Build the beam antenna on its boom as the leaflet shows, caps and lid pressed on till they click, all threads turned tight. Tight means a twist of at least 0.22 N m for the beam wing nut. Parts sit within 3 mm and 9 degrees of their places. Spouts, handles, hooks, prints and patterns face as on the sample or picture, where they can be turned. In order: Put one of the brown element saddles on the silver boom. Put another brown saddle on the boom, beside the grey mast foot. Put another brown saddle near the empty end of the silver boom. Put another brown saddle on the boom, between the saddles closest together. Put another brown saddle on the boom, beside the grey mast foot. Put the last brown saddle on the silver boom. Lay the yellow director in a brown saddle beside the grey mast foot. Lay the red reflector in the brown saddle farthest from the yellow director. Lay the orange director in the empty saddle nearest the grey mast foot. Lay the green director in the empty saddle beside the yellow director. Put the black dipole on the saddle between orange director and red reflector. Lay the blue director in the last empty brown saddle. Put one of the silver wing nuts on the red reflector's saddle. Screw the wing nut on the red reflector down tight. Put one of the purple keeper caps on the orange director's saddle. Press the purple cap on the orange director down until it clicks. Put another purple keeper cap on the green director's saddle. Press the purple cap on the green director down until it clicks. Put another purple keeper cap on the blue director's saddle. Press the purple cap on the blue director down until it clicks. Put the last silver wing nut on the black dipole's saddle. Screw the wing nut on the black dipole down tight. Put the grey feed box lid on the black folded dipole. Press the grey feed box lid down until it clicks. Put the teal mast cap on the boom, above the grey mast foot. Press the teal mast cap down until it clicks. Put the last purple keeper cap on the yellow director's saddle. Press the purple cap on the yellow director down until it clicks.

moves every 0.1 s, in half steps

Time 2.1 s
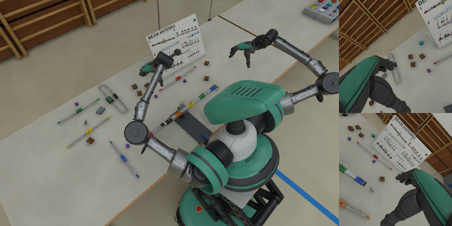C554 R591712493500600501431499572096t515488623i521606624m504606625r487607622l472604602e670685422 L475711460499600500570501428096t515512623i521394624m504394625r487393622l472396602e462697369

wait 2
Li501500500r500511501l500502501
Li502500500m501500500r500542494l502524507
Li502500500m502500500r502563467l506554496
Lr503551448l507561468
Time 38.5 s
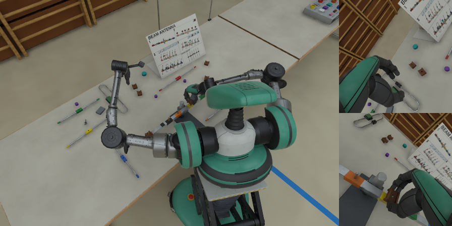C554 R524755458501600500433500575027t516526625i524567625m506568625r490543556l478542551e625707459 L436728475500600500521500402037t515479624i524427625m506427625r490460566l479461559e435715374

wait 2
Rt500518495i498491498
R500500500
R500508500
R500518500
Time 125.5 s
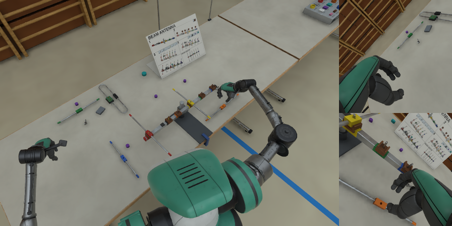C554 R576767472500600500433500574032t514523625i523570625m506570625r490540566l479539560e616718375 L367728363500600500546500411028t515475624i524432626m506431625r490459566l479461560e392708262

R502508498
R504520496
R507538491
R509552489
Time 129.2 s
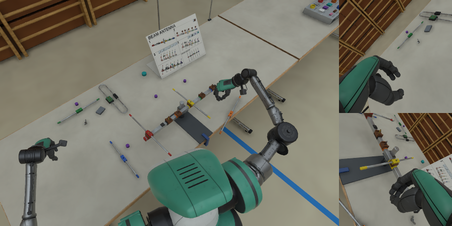C554 R563747454501600500402501517000t515541623i523555625m506554625r490540564l479539557e614715377 L367728363500600500546500411028t515475624i524432626m506431625r490459566l479461560e392708262

R410494479500460500500t500501501i500496500m500497500e461490537
R449496488500478500500t500503500i500495500l500500501e476496522
Rt501507498i499497499m500497499r500500499l500500499
Rt501515494i498494497m500493496r500500497l500500498
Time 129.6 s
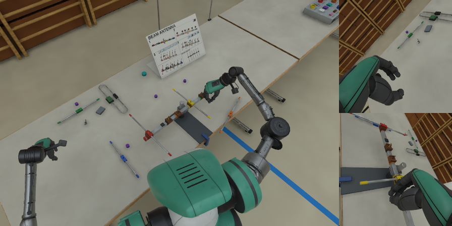C554 R551746452501600500400501499000t515542624i524551625m506551625r490540566l479539559e609714381 L367728363500600501546500411028t515475624i524432626m506431625r490459566l479461560e392708262

Rt502515494i498494497l501500497
Rt501505498i500498499m500497499r500500497l501501497
R498500498t500502500i500499500m500499500l501500498
R490498495t500497501i500504501m500504501l501500500
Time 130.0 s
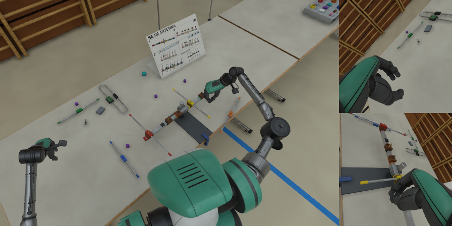C554 R551746451501600500400501499000t515543624i524552625m507551625r490540562l479540556e609714381 L367728363500600500546500411028t515475624i524432626m506431625r490459566l479461560e392708262

R477498492t500488501i501511501m500511501r500500502l500500502
R457496483t500483501i501514501m500513500r500501503l500500502
R436496475500502500500t500483500i500514500m500515500r500500502
R419496470m500510500r500500502l500500502
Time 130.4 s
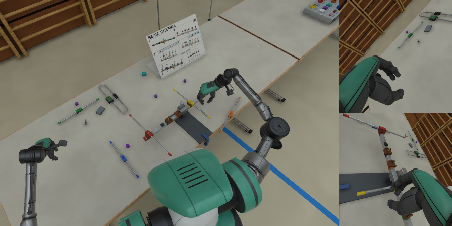C554 R542746448501600500400501499022t515528625i524566626m507564625r490541565l479539558e608714382 L367728363500600500546500411028t515475624i524432626m506431625r490459566l479461560e392708262

R411496467500502502500
R409494465500502502500
R411494465500504502500e475492518
R417496468e473490518
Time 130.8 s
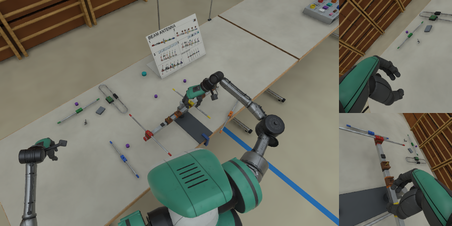C554 R522745441500600500400500501031t515523624i524570626m507570625r490540566l479539559e604714385 L367728363500600500546500411028t515475624i524432626m506431625r490459566l479461560e392708262

R428496471
R448498480498502500500
R469498488
R486498495
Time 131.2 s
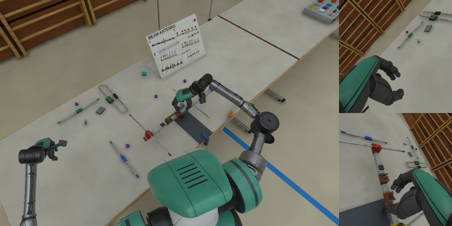C554 R510744436501600500400501503032t515523624i524570626m507570625r490540566l479539559e599713388 L367728363500600500546500411028t515475624i524432626m506431625r490459566l479461560e392708262

hold
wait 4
R502500500
hold
R502500498
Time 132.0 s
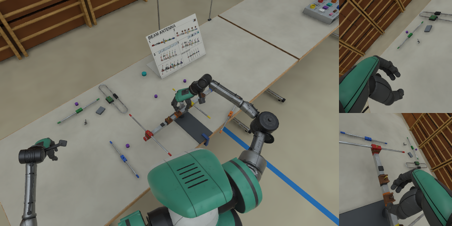C554 R510744436500600500400500503032t515523624i524570626m507570625r490540566l479539559e599714388 L367728363500600500546500411028t515475624i524432626m506431625r490459566l479461560e392708262

hold
hold
B500500499
B504500492
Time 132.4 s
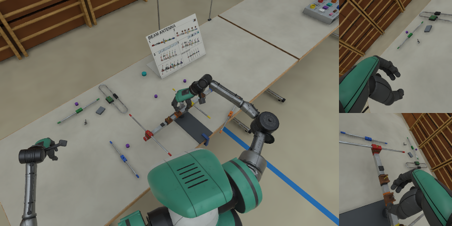C554 R511744436500600500400500503032t515523624i524570626m507570625r490540566l479539559e599714388 L367728363500600501545500411028t515475624i524432626m506431625r490459566l479461560e392708262

B510499479
B517498464
B523497451
B528496440
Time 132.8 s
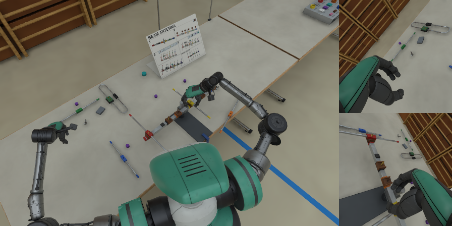C554 R526744444500600500401500515032t515523624i524570626m507570625r490540566l479539559e607714387 L376728388500600501535501406028t515475624i524432626m506431625r490459566l479461560e389708281

B532495433
B534494428
B534494427
B533495428
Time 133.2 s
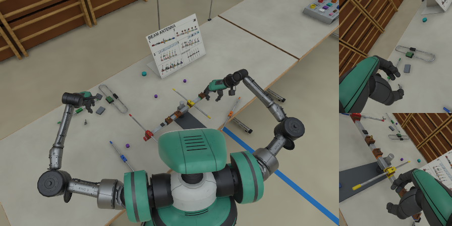C554 R558745454500600499406500535032t515523624i524570626m507570625r490540566l479539559e624714381 L398728432500600500514500401028t515475624i524432626m506431625r490459566l479461560e388708323

B531495434
R500498498 B527496442
B521497454
B515498467
